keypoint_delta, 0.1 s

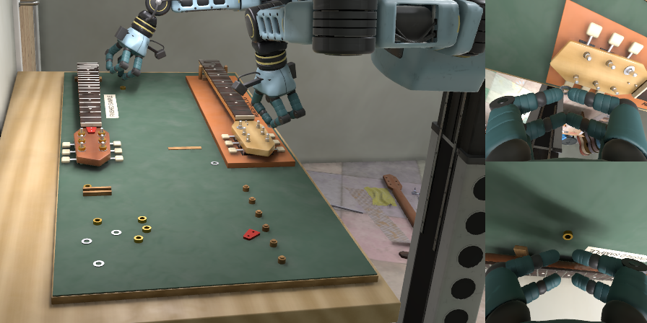R -294 528 1697, -47 85 -25, 47 0 -88, 14, tips 19 -15 109, 19 15 109, -19 15 109, -19 -15 109. L 108 485 1307, 20 97 12, -52 0 86, 5, tips 19 9 109, 19 -11 109, -19 -6 108, -19 7 108. Base. Camera 574, 3 40 92, 100 -7 0

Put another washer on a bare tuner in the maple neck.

R500500500498500504503500496t500500500i500500500m500500500r500500500 L495506518506501496499501503t500497498i500505497m500503498r500497498 B500500500
